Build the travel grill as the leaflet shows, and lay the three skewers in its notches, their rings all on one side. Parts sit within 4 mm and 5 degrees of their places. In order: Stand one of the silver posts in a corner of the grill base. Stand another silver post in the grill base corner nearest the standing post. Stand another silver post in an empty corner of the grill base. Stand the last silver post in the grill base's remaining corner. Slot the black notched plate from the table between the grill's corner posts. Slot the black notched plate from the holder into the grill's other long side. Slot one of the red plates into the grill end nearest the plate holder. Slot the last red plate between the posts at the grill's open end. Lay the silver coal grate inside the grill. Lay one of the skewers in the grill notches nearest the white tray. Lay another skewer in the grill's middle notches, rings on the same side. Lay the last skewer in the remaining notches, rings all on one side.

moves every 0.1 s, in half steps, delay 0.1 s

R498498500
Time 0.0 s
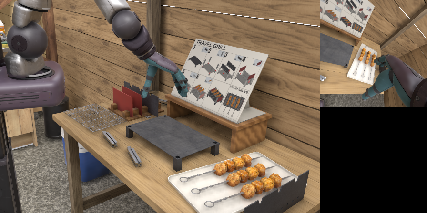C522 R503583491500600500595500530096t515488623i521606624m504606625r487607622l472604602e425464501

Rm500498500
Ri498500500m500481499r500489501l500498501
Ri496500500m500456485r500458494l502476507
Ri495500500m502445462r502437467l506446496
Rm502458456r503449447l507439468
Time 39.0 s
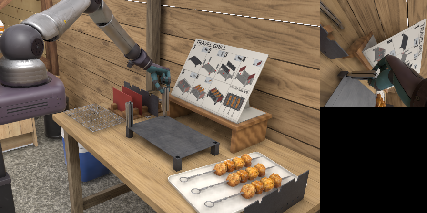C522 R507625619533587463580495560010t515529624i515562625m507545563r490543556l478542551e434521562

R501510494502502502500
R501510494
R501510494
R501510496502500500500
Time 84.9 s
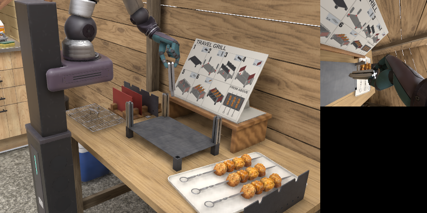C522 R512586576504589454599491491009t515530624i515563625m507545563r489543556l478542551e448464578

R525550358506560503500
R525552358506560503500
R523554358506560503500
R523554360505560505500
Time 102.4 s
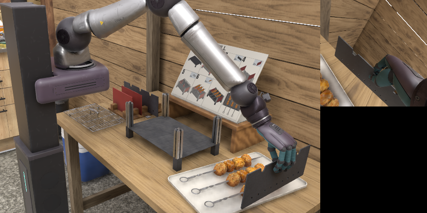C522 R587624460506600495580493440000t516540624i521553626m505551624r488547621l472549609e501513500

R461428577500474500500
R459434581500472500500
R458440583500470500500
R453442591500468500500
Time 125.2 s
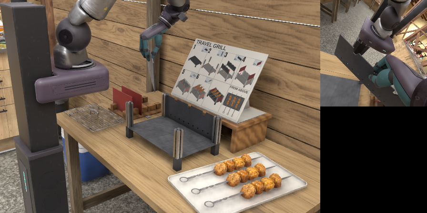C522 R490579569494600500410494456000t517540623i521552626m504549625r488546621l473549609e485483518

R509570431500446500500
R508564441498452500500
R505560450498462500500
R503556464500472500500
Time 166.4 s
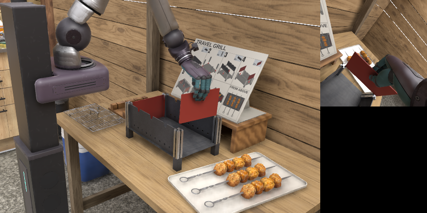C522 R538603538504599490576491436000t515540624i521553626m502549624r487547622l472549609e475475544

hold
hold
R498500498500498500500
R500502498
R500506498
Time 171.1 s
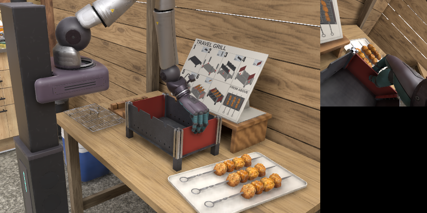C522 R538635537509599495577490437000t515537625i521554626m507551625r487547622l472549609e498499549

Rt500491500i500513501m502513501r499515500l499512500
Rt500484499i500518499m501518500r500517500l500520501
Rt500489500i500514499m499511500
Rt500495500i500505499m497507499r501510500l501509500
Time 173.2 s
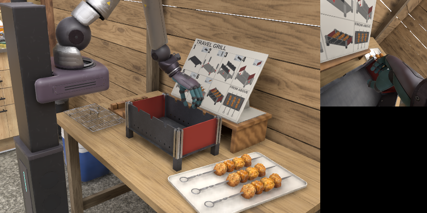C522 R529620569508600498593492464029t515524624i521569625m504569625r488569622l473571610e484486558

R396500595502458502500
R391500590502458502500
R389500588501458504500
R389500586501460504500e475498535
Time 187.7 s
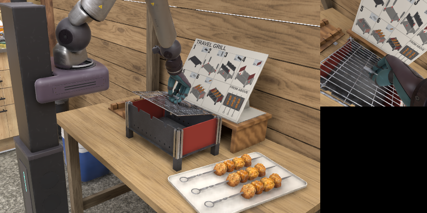C522 R512618570470595499573524564000t516545622i522553625m505542622r488546621l472547609e486484518

R498528500
R498530500
R498528498
R498518498t507534479i497474486r499504502l503499499
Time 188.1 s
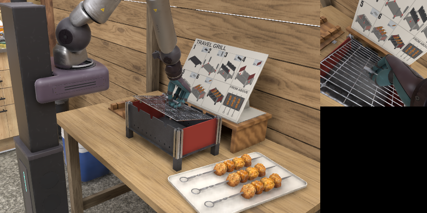C522 R512623570470595499573524564000t516545622i522553625m505542622r488546621l472547609e490489517

hold
hold
hold
R498512500
R498530500498498500500
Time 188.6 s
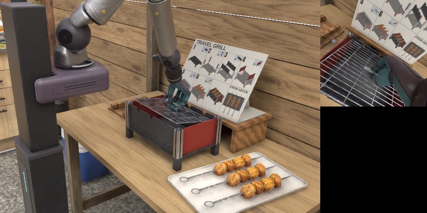C522 R512624570470595499573523564000t516545622i521553625m505542622r488546621l473547608e491490516

R500544500
R500550500498498498500
R498554498501498492500
R495554495506498487500e533586424
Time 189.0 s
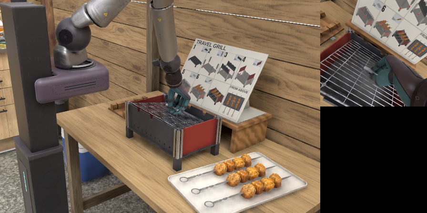C522 R513631570470595498573524564000t516545622i521553625m505542622r488546621l473547608e496496516

R493554495512500484500e527608393
R493552495517500480500
R493550495517500480500
R494548497515502482500
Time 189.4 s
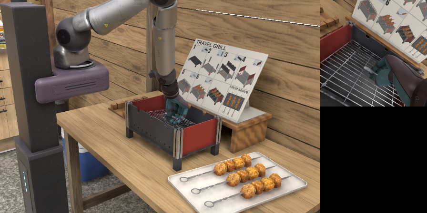C522 R512641569478598503574515566000t516545622i521553625m505542622r488546621l473547608e501511501

R494540497510502487500
R496532499
R496518499503500496500t508534479r499505503l502500500
hold
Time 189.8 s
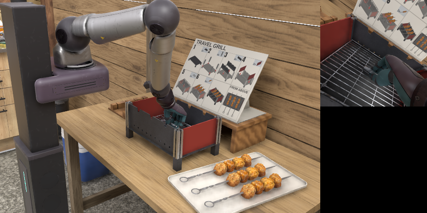C522 R512649569486599509575504566000t516545622i521553625m505542622r488546621l473547608e500529488

hold
hold
R498496500
hold
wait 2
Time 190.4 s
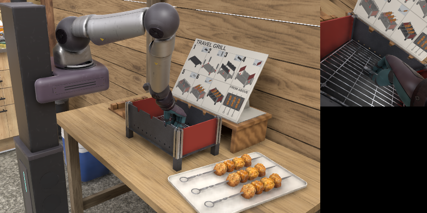C522 R512649569487599509575504566000t516545622i521553625m505542622r488546621l472548609e500529488

R498500500t507530483i498477488m500494496r499504502l503499499
Rt503513494i499490496m500498498r499502501l501500500
Rt500499500i500501500m500501500r500501500l500501500
R496500499t500496500i501504500m500503500r500503500l500502500
Rt500495499i500506500m500505500r500505500l500505501
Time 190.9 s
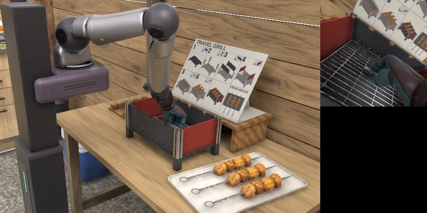C522 R512649569487599509575504566000t516544623i521554625m505543622r488546621l472548609e500529488

Rt499484501i500514500m500518503r499522501l500522501
R498500500t498483502i500519500m499525504r499525500l502524500
Rt498486502i500518500m499516502r500524500l501515499
Ri500507500m499512502r501516499l501506499
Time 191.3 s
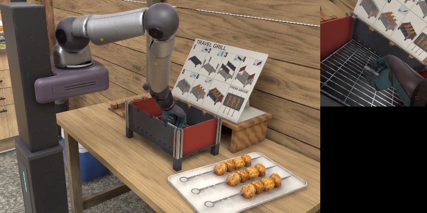C522 R512649569487599509575504566025t515528624i521572625m504563623r487569620l473571609e500529488

Ri500498500m500509502r501510500l500501500
Ri500495500m500510502
Ri500496500m500510502r499496501
Rm500509503r499496502
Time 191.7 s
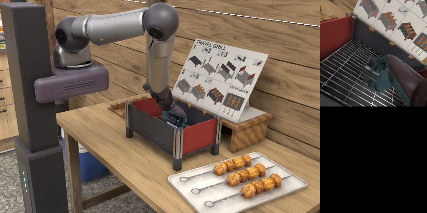C522 R512649569487599509575504566029t515525624i521570625m504568624r488578620l472572609e500529488

Rr499495502
R498502500m500506503r500494501
R498502498r500493500
R498502498r500493500
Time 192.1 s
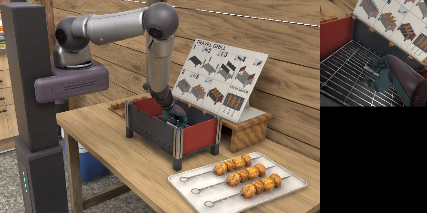C522 R512648569487599509575503566030t515525624i521569625m504571625r488570622l472572609e500529488

Rm499504502r500497500
R498498500m499503502r500501500
R498478500
R500452500m500502502
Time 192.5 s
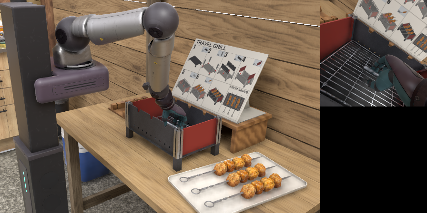C522 R512648569487599509575504566032t515525624i521569625m504573627r488569622l472572609e500528488

R500420500m500499500
R498400500m500496498
R496396499m500496498
R496402499
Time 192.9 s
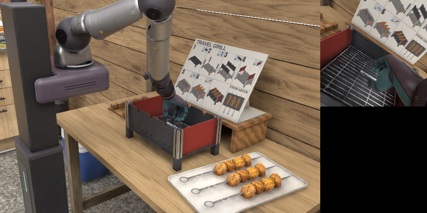C522 R512636569487599509575504566031t515525624i521569625m504571626r488569622l472572609e497517490

R496414499
R498426500
R498442500
R498454500
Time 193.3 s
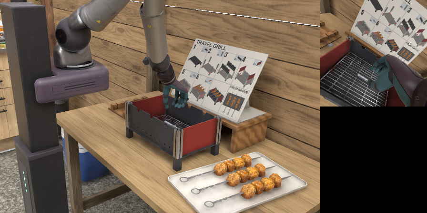C522 R512622569487599509575504566030t515525624i521569625m504569625r488569622l472572609e489500494

R498470500
hold
hold
hold
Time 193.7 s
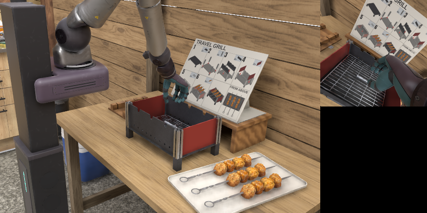C522 R512617569487599509575504566030t515525624i521569625m504569625r488569622l472572609e485493496

hold
Ri500501500
Rt500494502i500508502m500504501r500497498l500499500
Rt500481502i501521502m501515502r501482488l502489497
Rt500470500i502527500m502527501r502474471l506474484
Rt500470497i502525498m502531499r502476454l507469466
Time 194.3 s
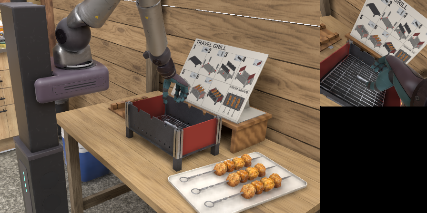C522 R512617569487599509575504566064t515507626i522589627m504584627r488551609l475559605e485493496

Rm502522498r502489459l503481459
Ri501509498l501493471
Rl500500485
Rr500500498l501500494
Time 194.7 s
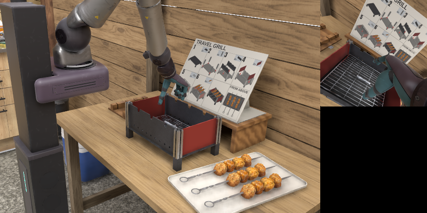C522 R512617569487599509575504566096t515488623i524605625m506605625r490540568l478539565e485493496

Rm500501500r500500498l500500496 B500499500
Rl500500498 B497492500
B492479500
B487465500
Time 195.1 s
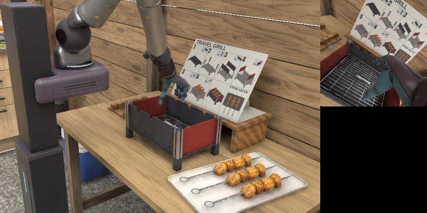C522 R513617566487599509575504566096t515488623i524606624m506606625r490540566l478539560e486493492

B484454500
B482448500
B481445500
R498500502 B481446500
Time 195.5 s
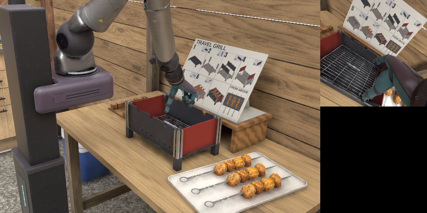C522 R521617543487599509575504566096t515488623i524606624m506606625r490540566l478539560e494493469

B482452500
B485461500
B490472500
B495485500
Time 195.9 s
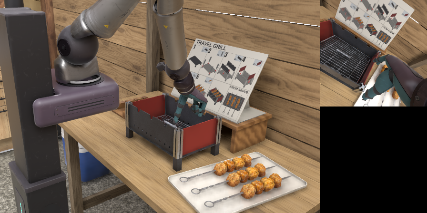C522 R526617524487599510575504566096t515488623i524606624m506606625r490540566l478539560e500493451

hold
hold
hold
hold
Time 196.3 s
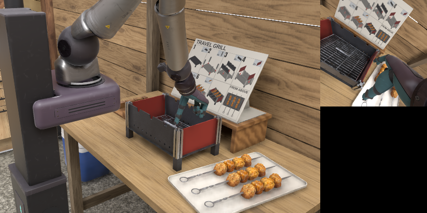C522 R526617524487599509575504566096t515488623i524606624m506606625r490540566l478539560e500493450

hold
hold
hold
hold
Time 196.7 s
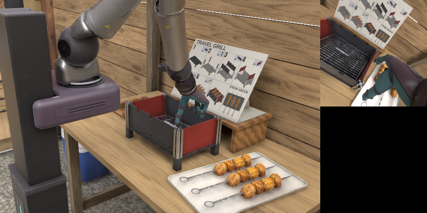C522 R527617524487599509575504566096t515488623i524606624m506606625r490540566l478539560e500493450

R516490500494486497500t500517502i500488501m500488500
R536480503487470494500
R556468504483454492500t500515501i500487500m500488500
R568462505481444489500t500510500i500489500m500488500
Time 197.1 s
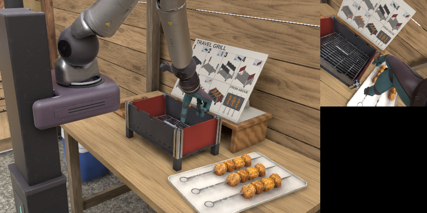C522 R531615524488599502566506575075t515504625i524593625m506595625r490540566l478539560e499489456

R572460504481438489500t500510500i500488500m500488500
R574464502485434490500t500506500i500490500m500488500
R575476500489432492500t500504500i500495500m500495500
R575492498493432493500t500502500i500497500m500496500
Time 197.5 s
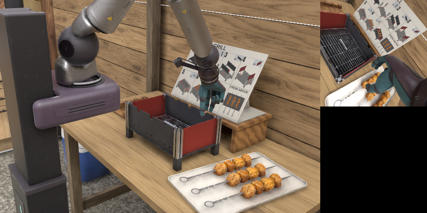C522 R544609524495599490535511593054t515512625i524581625m506581625r490540566l478539560e500487462

R573516498497430495500t501508499i499496500m500496499r500500499l500500499
R571540498502430500500t500501500i500499500m500498500r499500500l501500500
R569570497506432503500t501509499i500495499m500495499r500500499l501500499
R567592495509434505500t500497500i500501500m500501500r500500501l501500500
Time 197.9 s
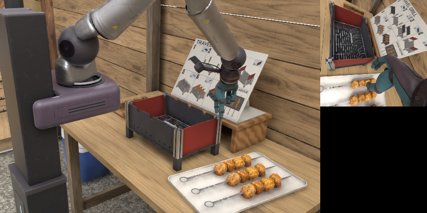C522 R555613524500599489500511599047t515516624i524578625m506578625r490540566l479539559e508496460

R559608494512438504500
R553612495514444504500
R543608496512454504500
R533598498510462501500
